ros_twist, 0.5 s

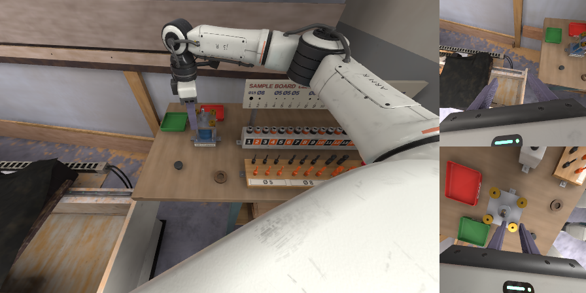R 555 -133 130, 0 0 -100, -96 28 0, 36. L 450 310 325, 49 -9 -87, -17 -99 1, 85. Base. Head -26 50. Camera 139 -34 488, 57 -29 -77, -45 -90 0

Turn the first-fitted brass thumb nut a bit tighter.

right_twist: {linear: {x: 0.000, y: 0.000, z: 0.036}, angular: {x: 0.00, y: 0.00, z: 0.04}}
right_gripper: {position: 0.036}
left_twist: {linear: {x: 0.000, y: 0.000, z: 0.000}, angular: {x: 0.00, y: 0.00, z: 0.00}}
left_gripper: {position: 0.085}
cmd_vel: {linear: {x: 0.000, y: 0.000}, angular: {z: 0.000}}
head: {pan: 0.00, tilt: 0.00}
